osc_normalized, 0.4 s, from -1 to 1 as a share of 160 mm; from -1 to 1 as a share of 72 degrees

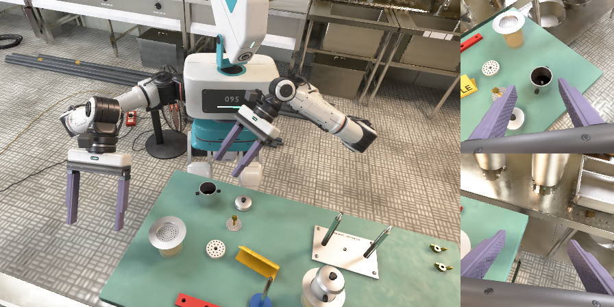R 584 -343 124, 63 -11 -77, -18 -98 -1, 104. L 407 -25 129, 40 -57 -72, -82 -58 0, 70. Base. Camera 951 -73 699, -72 7 -69, 5 100 5

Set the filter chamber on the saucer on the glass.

[0.004, -0.190, -0.021, -0.004, 0.002, -0.045, -0.62, 0.050, -0.151, -0.142, 0.043, 0.027, -0.006, -0.09, 0.000, 0.000, 0.000]
